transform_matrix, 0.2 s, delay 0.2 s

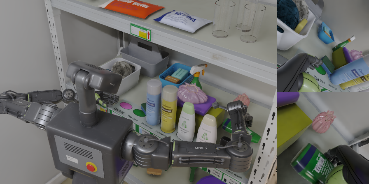R 534 -492 52, -2 -10 -99, 98 -20 0, 65, tips 17 11 125, 20 91 127, 4 90 125, -13 88 122, -28 91 109. L 413 140 110, -4 -98 -17, -98 0 22, 96, tips 15 9 124, 21 -102 125, 4 -102 125, -12 -103 122, -28 -102 103. Base. Camera -665 -522 1065, 74 35 -58, 42 -91 -1
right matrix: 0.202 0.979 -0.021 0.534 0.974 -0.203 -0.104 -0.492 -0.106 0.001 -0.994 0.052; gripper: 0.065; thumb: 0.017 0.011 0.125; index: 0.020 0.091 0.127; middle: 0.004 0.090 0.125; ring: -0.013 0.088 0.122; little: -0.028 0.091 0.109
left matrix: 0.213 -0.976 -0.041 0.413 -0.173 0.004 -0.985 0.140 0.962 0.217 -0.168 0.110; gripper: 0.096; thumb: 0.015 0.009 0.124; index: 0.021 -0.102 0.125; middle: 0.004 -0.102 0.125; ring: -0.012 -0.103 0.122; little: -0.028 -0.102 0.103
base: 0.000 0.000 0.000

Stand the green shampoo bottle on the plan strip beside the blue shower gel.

right matrix: 0.116 0.986 0.123 0.547 0.960 -0.080 -0.267 -0.486 -0.253 0.149 -0.956 0.115; gripper: 0.050; thumb: 0.016 0.054 0.113; index: 0.020 0.074 0.129; middle: 0.004 0.070 0.122; ring: -0.012 0.083 0.122; little: -0.028 0.092 0.108
left matrix: 0.213 -0.976 -0.041 0.413 -0.171 0.004 -0.985 0.140 0.962 0.217 -0.166 0.110
